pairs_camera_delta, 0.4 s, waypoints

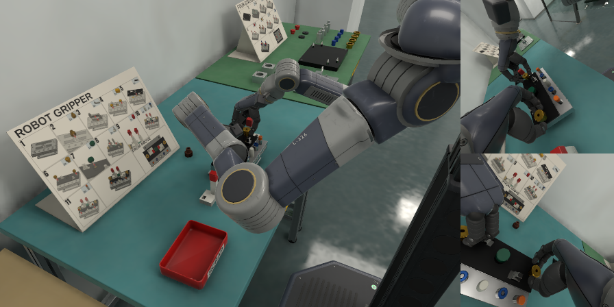R 51 -77 1077, 0 79 62, -85 -32 42, 23, tips 15 27 124, 23 67 125, 6 64 125, -10 42 56, -22 42 51. L -22 11 964, 0 79 61, -47 54 -70, 24, tips 16 -27 124, 24 -66 126, 7 -66 126, -10 -43 56, -22 -42 51. Base. Camera 701, 1 -79 -62

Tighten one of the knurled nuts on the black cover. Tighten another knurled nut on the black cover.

R: position x=+0 y=-2 z=+0 rotation rx=+0.1 ry=-34.6 rz=-26.3 grip=-3 thumb thumb_x=+0 thumb_y=+1 thumb_z=+0 index index_x=+0 index_y=-2 index_z=+0 middle middle_x=+0 middle_y=-1 middle_z=+0 ring ring_x=+0 ring_y=+1 ring_z=+0 little little_x=+1 little_y=+0 little_z=+0 | L: position x=+2 y=-1 z=+0 rotation rx=+0.2 ry=-34.2 rz=-26.3 grip=+1 thumb thumb_x=+0 thumb_y=+1 thumb_z=+0 index index_x=-1 index_y=+1 index_z=-1 middle middle_x=+0 middle_y=+0 middle_z=-1 ring ring_x=+0 ring_y=+0 ring_z=+0 little little_x=+1 little_y=+0 little_z=+0 | base forward=+0 left=+0 turn_left=+0.0
